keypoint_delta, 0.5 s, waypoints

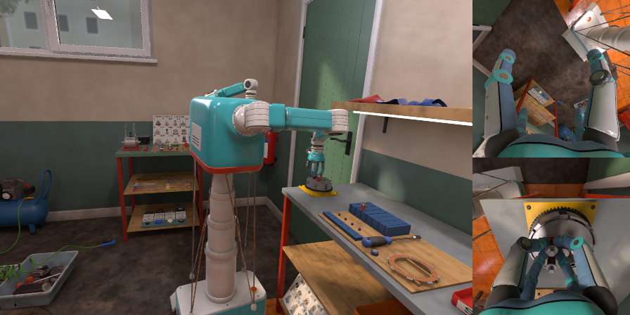R 421 398 1259, 0 100 0, 85 0 -53, 12, tips 0 -12 123, 13 0 122, 0 13 122, -12 0 122. L 89 152 1601, 0 100 0, 36 0 -93, 126, tips 0 73 123, 73 0 123, 0 -73 123, -73 0 123. Base. Camera 482, 1 24 97, 100 -3 0

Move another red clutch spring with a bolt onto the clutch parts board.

R501485500510500493490500505t500504498i494500497m500494497r507500497 L500500500 B500500500
